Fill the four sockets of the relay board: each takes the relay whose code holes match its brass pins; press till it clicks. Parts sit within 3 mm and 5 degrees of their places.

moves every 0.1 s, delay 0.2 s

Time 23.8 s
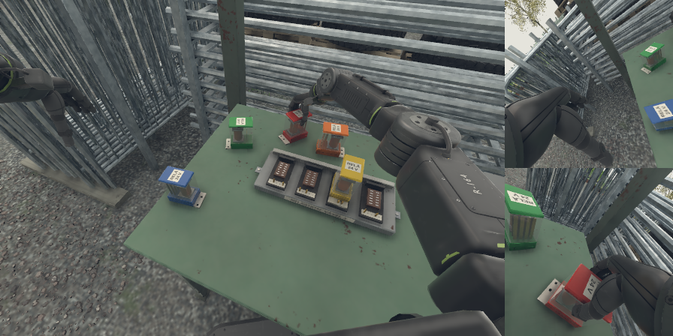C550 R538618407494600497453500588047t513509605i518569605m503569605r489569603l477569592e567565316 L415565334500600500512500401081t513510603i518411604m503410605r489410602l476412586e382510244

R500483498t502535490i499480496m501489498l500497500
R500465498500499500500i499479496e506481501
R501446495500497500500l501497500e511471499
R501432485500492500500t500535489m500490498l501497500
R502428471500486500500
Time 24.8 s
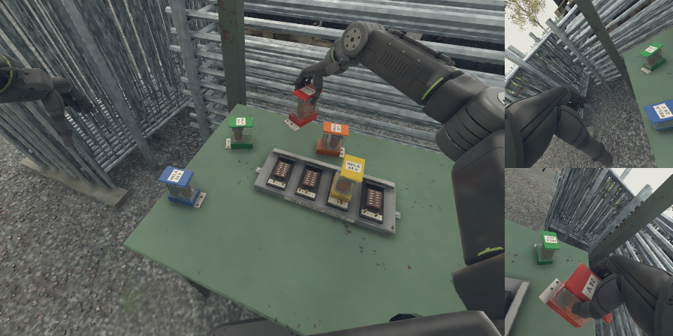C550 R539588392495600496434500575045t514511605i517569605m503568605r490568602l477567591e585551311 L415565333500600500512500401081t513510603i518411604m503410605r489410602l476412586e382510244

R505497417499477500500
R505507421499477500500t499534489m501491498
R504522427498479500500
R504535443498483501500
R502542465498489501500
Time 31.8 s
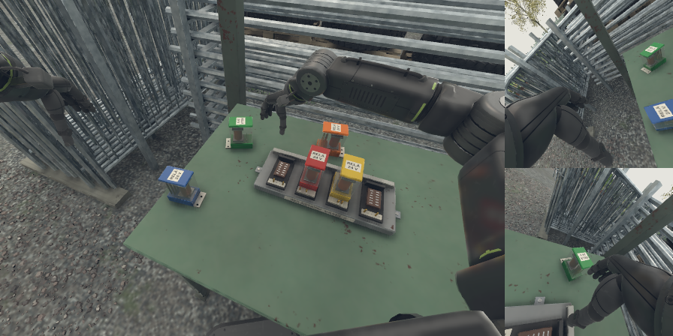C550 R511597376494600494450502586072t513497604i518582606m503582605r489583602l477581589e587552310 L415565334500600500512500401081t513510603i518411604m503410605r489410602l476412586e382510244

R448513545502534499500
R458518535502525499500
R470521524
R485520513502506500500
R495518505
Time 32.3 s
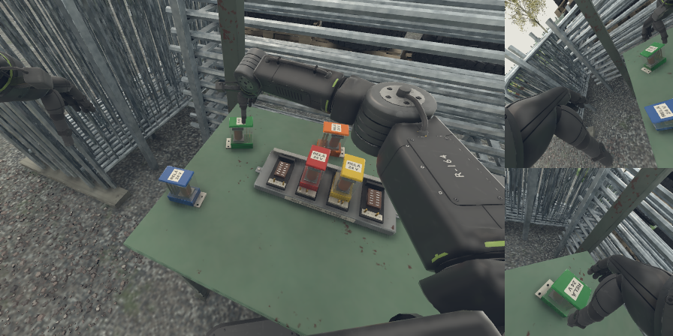C550 R490602394494600498496502600072t513497604i518582606m503582605r489583602l477581589e553553319 L415565334500600500512500401081t513510603i518411604m503410605r489410602l476412586e383510244

hold
R502506499
hold
hold
hold
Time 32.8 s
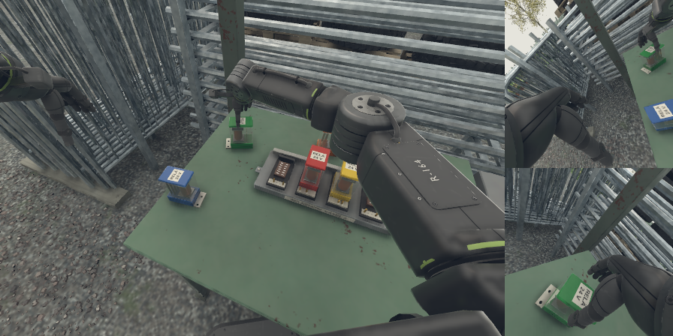C550 R487608397493600499499501600072t513497604i518582606m503582605r489583602l477581589e544557319 L415565334500600500512500401081t513510603i518411604m503410605r489410602l476412586e382510244

hold
hold
hold
R503499499
hold
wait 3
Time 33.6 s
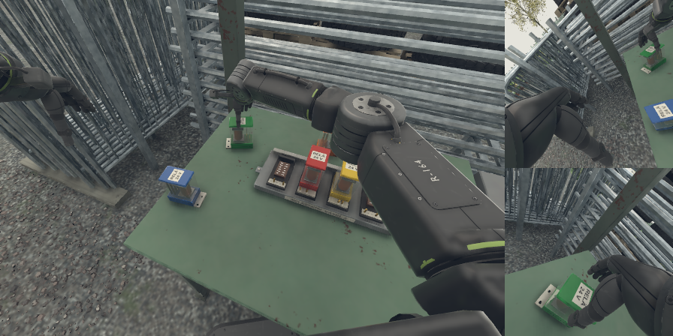C550 R487608397493600500499500600072t513497604i518582606m503582605r489583602l477581589e544557319 L415565334500600500512500401081t513510603i518411604m503410605r489410602l476412586e382510244

R501506499
R501513499501500500500t499503500i500498500m501497500r501498500l500499501
R501520498t500505501i500499500m501499500r501497500
R502521498t500512501i500496501m500497500r500494500l500497501e496509499
R502519498t500505500i500497500m500496500r500497500l500497501e495507499
R502514499t500508500i500492500m500490500r500493500l500492502
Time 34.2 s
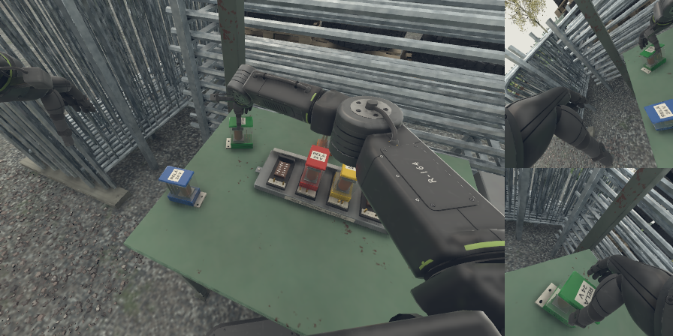C550 R487612397494600500499500600068t513500604i518580606m504580605r490581602l477580590e544559319 L415565334500600500512500401081t513510603i518411604m503410605r489410602l476412586e382510244

R501508499t500509499i500492499m500488500r500489500l500488501
Rt500510500i500491499m500488500r500489500l500488501
Rt500497500i500490500m500495500r500490500l499496500
Rt500508499i500498500m500499499r500499500
Rt501523496i500494500m500497499r500498499
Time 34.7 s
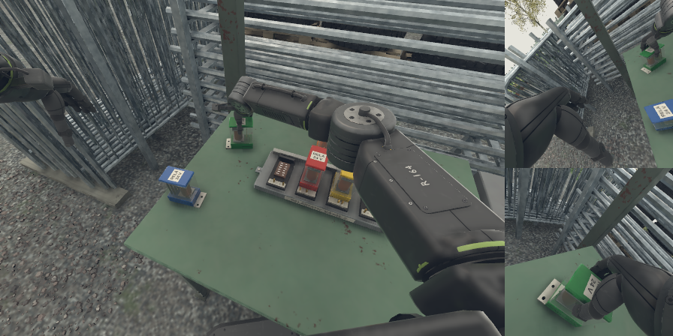C550 R488618397494600500498500600048t513509605i518570605m503569605r490569603l477568592e543562319 L415565334500600500512500401081t513510603i518411604m503410605r489410602l476412586e382510244

Rt502537490i499488498m500494498r500497499l500498500
R501494498i499486498m500492499
R502483498t502536490i500482497m500488498
R507469493500496501500l501497500
R515455483500489501500l501497500
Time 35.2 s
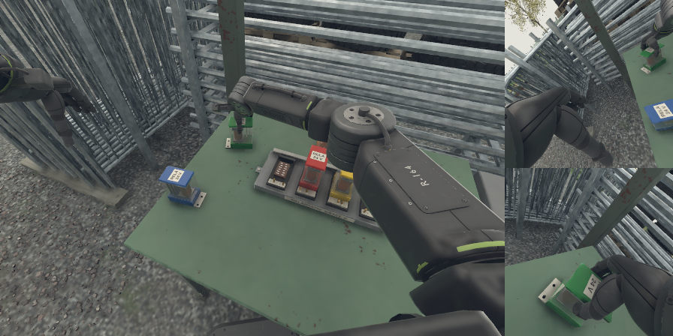C550 R488618397494600500498500600046t513511604i517569606m503569605r489568602l476568592e543562319 L415565334500600500512500401081t513510603i518411604m503410605r489410602l476412586e382510244

R525451471500478500500t500535489l501497500
R533456462500468500500
R538466456500462500500e574486487
R540475453500459500500e571493481
R541480451500457500500e565495478
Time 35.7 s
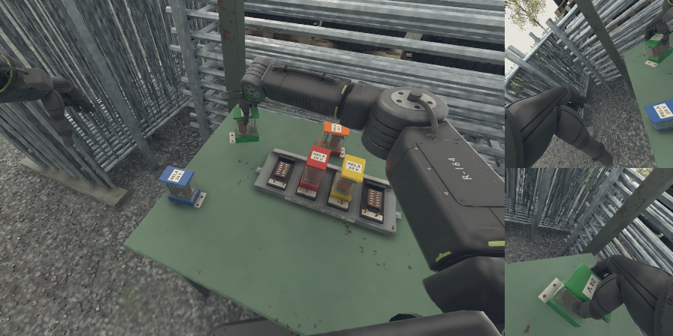C550 R494603389494600499479499598045t514511605i518569606m503568605r489568602l477567592e561554318 L416565333500600500512500401081t513510603i518411604m503410605r489410602l476412586e382510244

R541482451499457500500
R541485450499457500500
R542490449499458500500t498535490l500497500
R537501455499464500500
R528515466499475501500
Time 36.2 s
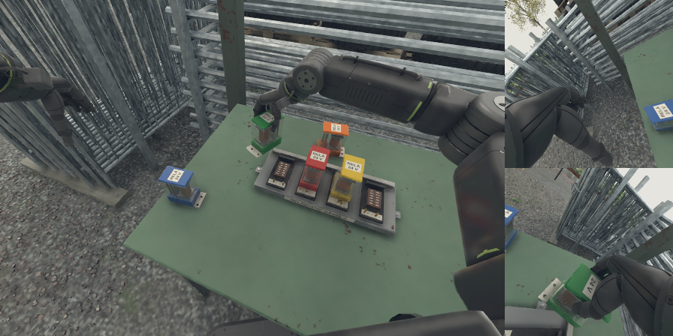C550 R508595372495600497431499573045t514511605i518569606m503568605r489568602l477567592e588552309 L415565334500600500512500401081t513510603i518411604m503410605r489410602l476412586e382510244

R517523479499486501500t498534490m501489498
R508523489
R503516495t499533490i499484497l501496500
hold
hold
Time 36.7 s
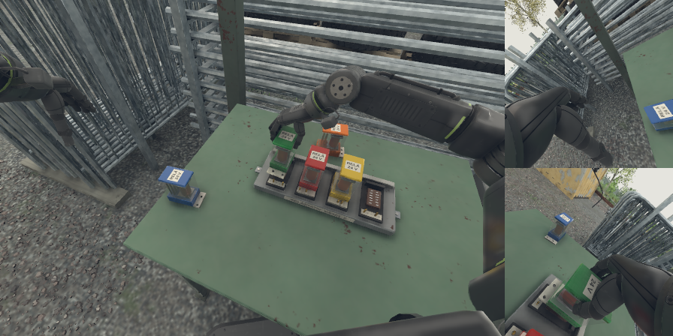C550 R521600357496600495408499540045t513511605i518569606m503568605r489568602l476567591e599558301 L415565334500600500512500401081t513510603i518411604m503410605r489410602l476412586e382510244

hold
hold
Rt498533491m501490498r501496500
hold
R499498499
hold
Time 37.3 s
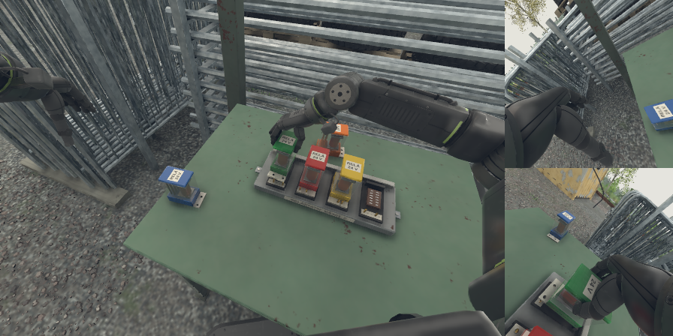C550 R521603356496600494408499539045t513510605i517568605m503568605r489568602l477567591e599559301 L415565334500600500512500401081t513510603i518411604m503410605r489410602l476412586e382510244

R499498499
hold
hold
R500499499500499499500
R499500498500497499500
R499502498500496499500
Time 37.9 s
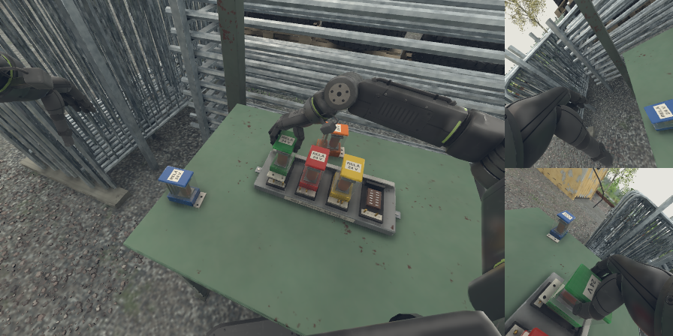C550 R521603356496600494408499539045t513510605i517568605m503568605r489568602l477567591e599559301 L415565334500600500512500401081t513510603i518411604m503410605r489410602l476412586e382510244

R500504498
R501505498
R501505498
R500505499
R500505499
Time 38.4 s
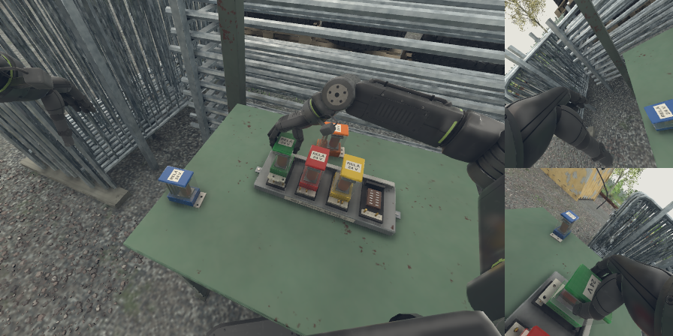C550 R520605356498600494407500536045t513510605i517568605m503568605r489568602l477567591e598559302 L415565334500600500512500401081t513510603i518411604m503410605r489410602l476412586e382510244

R500506499
R500506499500500500500e499499501
R500506499
R500505499
R500505499
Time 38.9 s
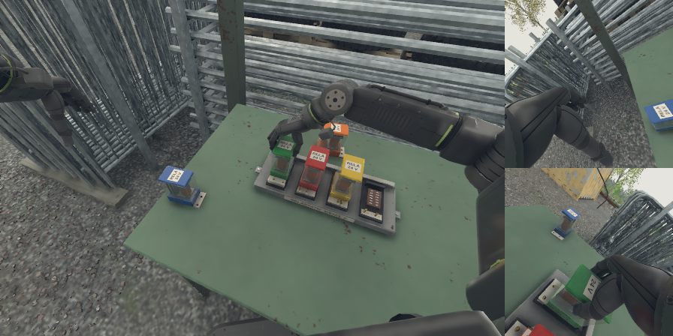C550 R520608356498600493407500536045t512510605i517568605m503568605r489568602l477567591e598561302 L415565334500600500512500401081t513510603i518411604m503410605r489410602l476412586e382510244

R500505498
R500507499
R500509499
R500511499
R500499500500500500500t500534490i501485498l500496501
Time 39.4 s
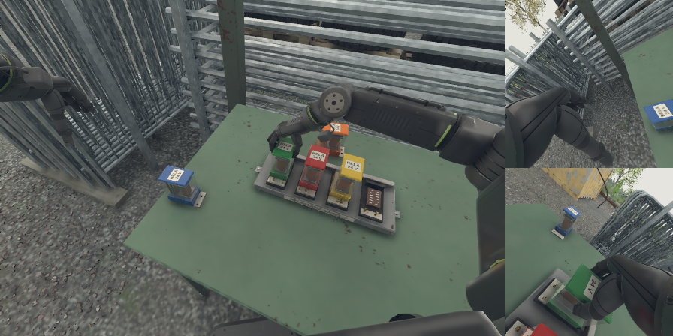C550 R520609357498600494407500536045t512510605i517568605m503568605r489568602l477567591e598560302 L415565334500600500512500401081t513510603i518411604m503410605r489410602l476412586e382510245

hold
R500498500t503535490i500484497m500490498r500495499l501497500
Rl501498500
hold
hold
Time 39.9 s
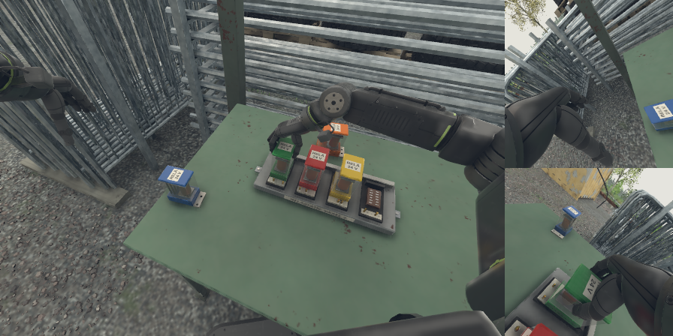C550 R520609357498600494407500536045t513509604i518567605m504567605r490567602l477566592e597560302 L415565334500600500512500401081t513510603i518411604m503410605r489410602l476412586e382510245

R500496498
R500494498500500500500t501537489i499483497l500498500
hold
hold
Ri500483497
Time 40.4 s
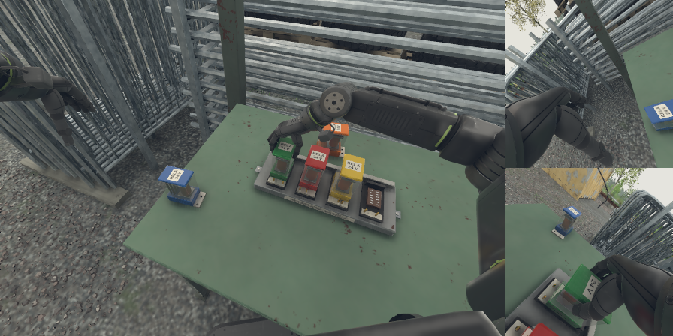C550 R520609356498600493407501536045t513510605i517567605m503567605r489567602l477566592e598560302 L415565334500600500512500401081t513510603i518411604m503410605r489410602l476412586e382510244

Rt501536490
hold
Rt501535490i500484497
R500496499t500518497i500492499m500495499r500498500l500499500
R500497499t500500499i499500500m500499500r500499500l500499500
Rt500499500i500501500m500501500r500501500l500501500
R500497499500500500500t500499500i500502500m500502500r500502500l500502500
R500497499t500499500i500502500m500503500r500503500l500503500
R500497499t500499500i500503500m500503500r500503500l500503500
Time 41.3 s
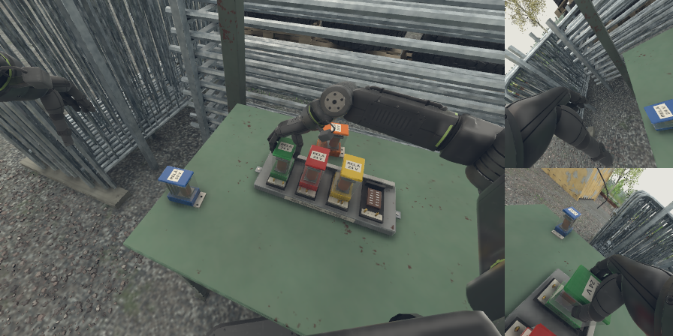C550 R520608356498600494407500536049t513507604i517569605m503568606r489568602l476567592e598560302 L415565333500600500512500401081t513510603i518411604m503410605r489410602l476412586e382510244

R500491499t500492500i500508500m500508500r500508500l500509499
R499481498t500489500i500512500m500512500r500512500l500512497
R491471496501498500500t500491500l500510497
R475464492501495500500t500496500i501504500m500504500
R460468489504488499500e478486517
